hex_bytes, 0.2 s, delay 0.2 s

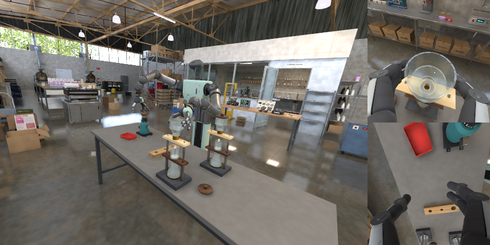R -424 308 1494, 1 100 1, 74 -1 67, 76, tips 0 -47 145, 23 46 146, 0 46 147, -23 101 131. L -23 247 912, -45 49 -75, -86 -2 50, 83, tips 0 53 145, 23 -45 147, 0 -48 146, -23 -78 145. Base. Camera 640, 2 25 97, 100 -7 0

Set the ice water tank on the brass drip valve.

8008008008008008006408008008008008008008008008008008008008058018038008008005228008657FF8007B98068007B2800800800800800800800
